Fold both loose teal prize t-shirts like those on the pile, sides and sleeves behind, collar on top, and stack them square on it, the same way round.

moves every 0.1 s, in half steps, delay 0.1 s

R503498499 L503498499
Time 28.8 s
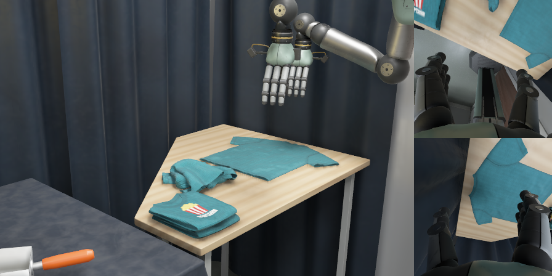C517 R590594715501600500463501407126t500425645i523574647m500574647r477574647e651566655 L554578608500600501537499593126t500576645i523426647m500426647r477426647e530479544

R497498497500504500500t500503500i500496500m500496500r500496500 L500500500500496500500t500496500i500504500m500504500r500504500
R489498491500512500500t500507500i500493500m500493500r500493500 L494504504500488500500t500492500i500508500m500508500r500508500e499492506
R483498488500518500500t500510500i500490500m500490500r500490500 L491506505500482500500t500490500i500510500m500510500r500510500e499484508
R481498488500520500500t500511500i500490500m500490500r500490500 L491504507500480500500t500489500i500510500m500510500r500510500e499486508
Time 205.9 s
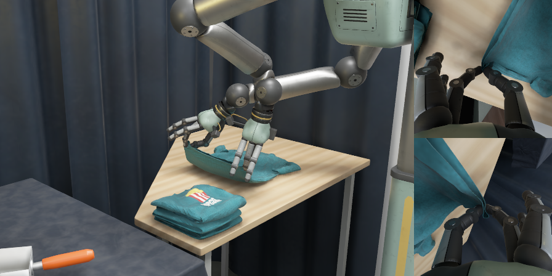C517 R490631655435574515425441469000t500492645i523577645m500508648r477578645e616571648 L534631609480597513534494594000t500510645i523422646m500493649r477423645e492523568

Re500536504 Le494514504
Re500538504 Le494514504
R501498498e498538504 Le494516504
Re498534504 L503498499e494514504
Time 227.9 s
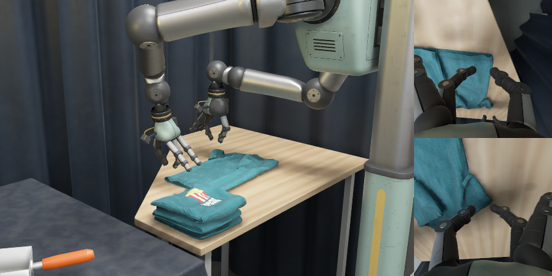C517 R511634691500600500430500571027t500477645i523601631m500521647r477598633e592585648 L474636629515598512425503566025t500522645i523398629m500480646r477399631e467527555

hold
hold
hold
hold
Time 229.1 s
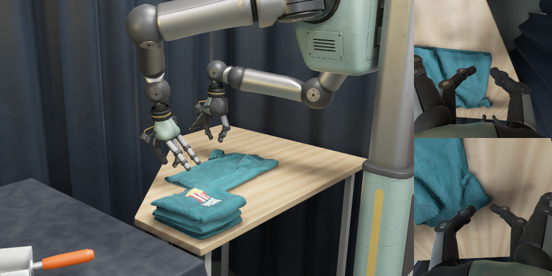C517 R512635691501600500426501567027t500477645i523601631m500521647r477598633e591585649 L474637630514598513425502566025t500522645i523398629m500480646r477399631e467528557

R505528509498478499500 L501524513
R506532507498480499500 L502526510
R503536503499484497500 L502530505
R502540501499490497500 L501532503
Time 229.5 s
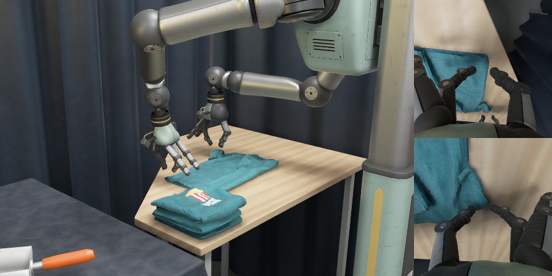C517 R512642693502600499416503555027t500477645i523601631m500521647r477598633e590584651 L474643633514598511425503566025t500522645i523398629m500480646r477399631e469531562

R502536501 L501530498
R502528501 L503526499
R503516499 L502514501499500502500
hold
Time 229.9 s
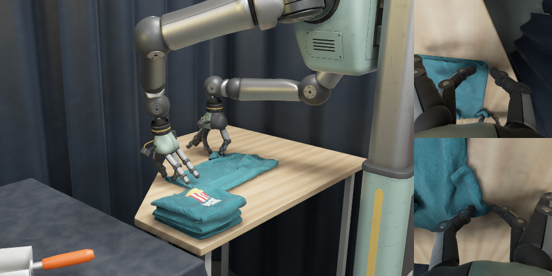C517 R512649693504600498415504552027t500477645i523601631m500521647r477598633e590583653 L474649633514598512425503566024t500521644i523398629m500480646r477399631e471534564

R503504499t500501500
hold
Ri500502498m500498500 L503504497t500500501m500501500r500498498
R503504497t500504500m500495500 L506504496t500497501m500504500
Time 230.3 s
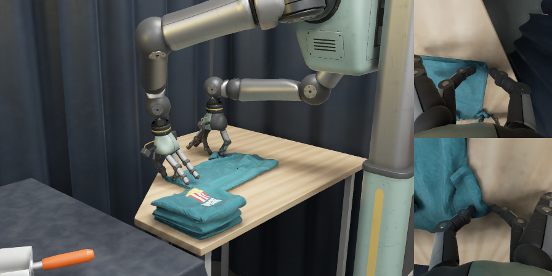C517 R512649693504600498415504552026t500477645i523601631m500521647r477598633e590583653 L474649633513598511425502566024t500521644i523398629m500480646r477399631e471534564

R506504496 L507504494
R508504497m500495500 L509504493t500496500m500504500r500498498
R508504497t500504500m500495500 L510504491t500495500m500504500
R506504496m500495500 L510504491t500495500m500504500
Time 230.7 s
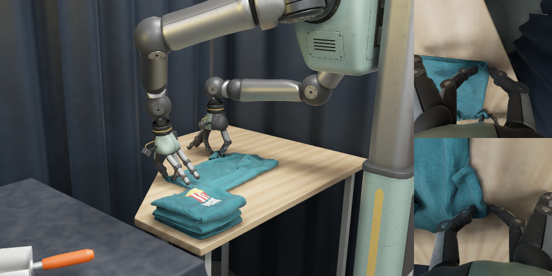C517 R513649692504600498415504552017t500481644i523600631m500516647r477598633e590584652 L475649633513598512425502566018t500519645i523398629m500484646r477400631e470534563

R509504495t500503501m500495500 L508504491t500495500m500504500
R509504495501500503500t500503501m500495500 L510504491t500495500m500504501
R509502495502500505500t500503501m500495500 L510504491t500495500m500504501
R509504495504500506500t500504501m500495500 L510504491t500495500m500504500
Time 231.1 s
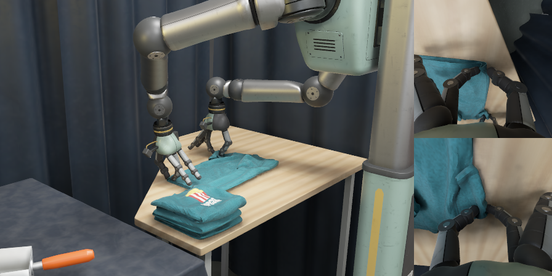C517 R514648692502600499415502552008t500485644i523600631m500510647r477598633e593585651 L476649632513598512425502566008t500515645i523398629m500489647r477400631e470534562

R509504495505500509500t500504501m500494500 L508504491t500495500m500505500
R506504496505500509500t500504501m500494500 L507504494497500497500t500494500m500505500
R505506498505500509500t500504500m500494499 L504504495494502493500m500505500
R503506499505500509500t500499500m500492499 L503504497492502492500t500494500m500505500
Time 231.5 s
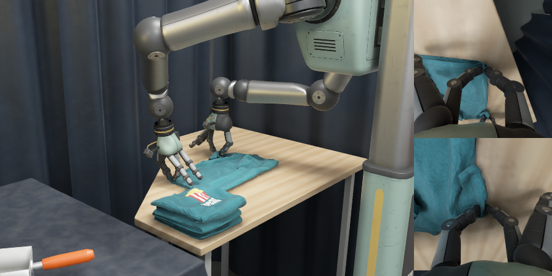C517 R515648691496600503415495552002t500488645i523600631m500507648r477598633e597587649 L476649631515598510425504566001t500511646i523398629m500493647r477400631e470534563

R503508499505500509500t500511496i500501499m500482491r500503497 L503506497492502492500t500494499m500506499
R503508499505500509500t500521489i500498502m500468479r500501500 L504506495494502493500t500493499m500507499
R505508498503500508500t500529483i500495504m500459468r500497502 L506508496494500493500t500492496i500501501m500512494r500498498
R503508499502500505500i500493505r500495504 Lt500481491i500505504m500527484r500501501
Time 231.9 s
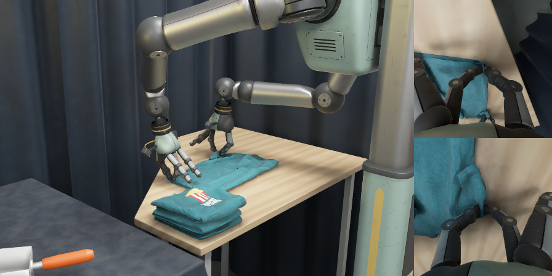C517 R515648691490599506415489551000t500488645i523598633m500506648r477597634e601589648 L476648632519598507426510567000t500510646i523398629m500493648r477400631e471534566

Rt500528484i500493505r500494505 L507508494t500472483i500506505m500540471r500504503
Ri500493505r500493505 Lt500470482i500506505m500543468r500506505
Ri500493504r500495503 Li500506505r500507505
Ri500493504r500497502 Li500506505r500506505
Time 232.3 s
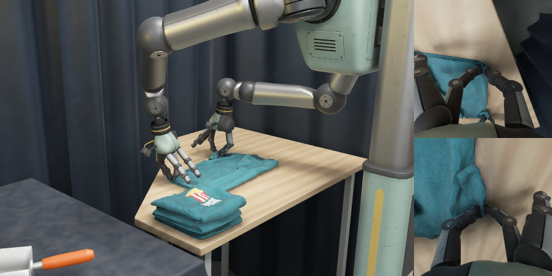C517 R515648691490599506415488551000t500488644i523589639m500506647r477589640e601589648 L476648632519598506426510567000t500510646i523404635m500493648r477405636e472535567

Ri500494503r500496502 Li500507505r500506504
R505500498i500494503r500495503 L508502492i500507504r500506504
R509490495i500494503 L508496492i500505503
R512480492i500494503r500496502 L506488492i500506503r500504503
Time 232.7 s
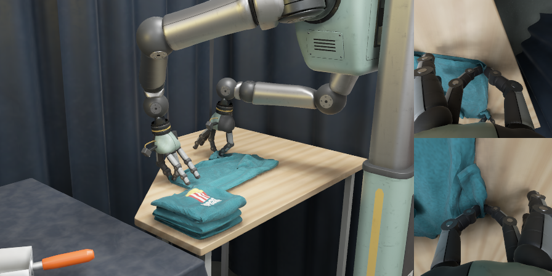C517 R515647691490599506415488551000t500488644i523582643m500506647r477585642e602590647 L477648631520598506426511567000t500510646i523412640m500493648r477412641e471534566

R514470489 L507480494i500507504
R512468488r500498501 L506476496t500473485m500539473
R510474491r500497501 L504480495t500479489i500507503m500531481r500499500
R506482496 L503488497t500484493i500505502m500524488
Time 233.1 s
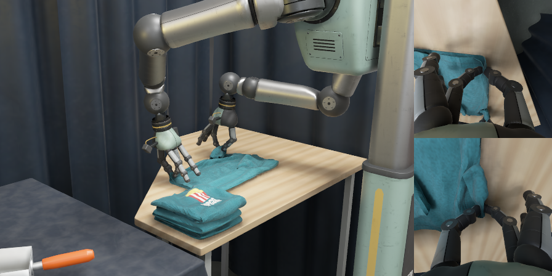C517 R518641689489599506415488551000t500488644i523578645m500506647r477582644e603591644 L477644630520598506426511567000t500510646i523419644m500493648r477414642e470532564

hold
Rr500497501 Li500502501m500524487r500498499
hold
L503498499500502500500
